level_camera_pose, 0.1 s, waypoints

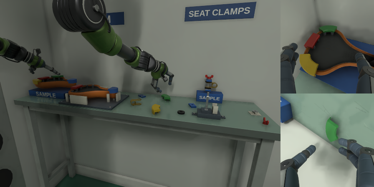R 132 203 852, 32 80 51, -86 47 -19, 51, tips 0 -35 145, 12 33 147, -12 33 146. L -583 140 974, -9 58 81, 99 12 3, 126, tips 0 75 145, 12 -74 147, -12 -74 147. Base. Camera 285, 0 28 96, 100 0 0
R533551463532580551414547481051t500500500i500500500m500500500 L354535493491558581599512503126t500500500i500500500m500500500 B500500500

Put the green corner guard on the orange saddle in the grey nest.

R534551463532580550413546482051t500499500m500499501 L354535493491559580599512503126
